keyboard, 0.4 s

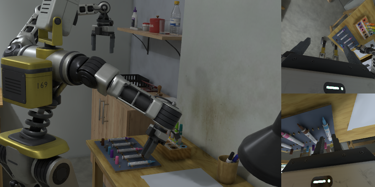R 55 592 1376, -46 87 -19, 38 0 -93, 26. L -184 200 1763, 0 100 0, 81 0 -58, 110. Base. Camera 1400, 1 23 97, 100 -6 0

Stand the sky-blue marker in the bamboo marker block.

R> a2 f4 s1
